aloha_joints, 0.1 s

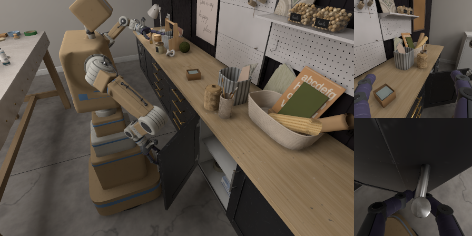R joints 58 47 -137 120 -9 -87 -103, 220 -379 571, 43 -37 -82, -66 -75 -1, 0, tips 0 -8 146, 0 5 147. L joints 30 66 10 103 -64 35 157, 440 313 1044, 47 -87 -18, -88 -48 2, 126, tips 0 75 146, 0 -74 147. Torso joints 370. Camera 76 -1112 1428, 26 75 -60, 94 -35 -3
[0.532, 1.150, 0.176, 1.802, -1.125, 0.612, 2.747, 1.00, 0.000, 0.075, 0.146, 0.000, -0.074, 0.147, 1.007, 0.828, -2.393, 2.100, -0.151, -1.524, -1.804, 0.00, 0.000, -0.008, 0.146, 0.000, 0.005, 0.147, 0.370]

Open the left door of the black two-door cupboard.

[0.529, 1.149, 0.179, 1.802, -1.125, 0.613, 2.746, 1.00, 0.000, 0.075, 0.146, 0.000, -0.074, 0.147, 0.907, 0.747, -2.307, 2.124, -0.366, -1.618, -1.681, 0.00, 0.000, -0.006, 0.144, 0.000, 0.001, 0.145, 0.370]
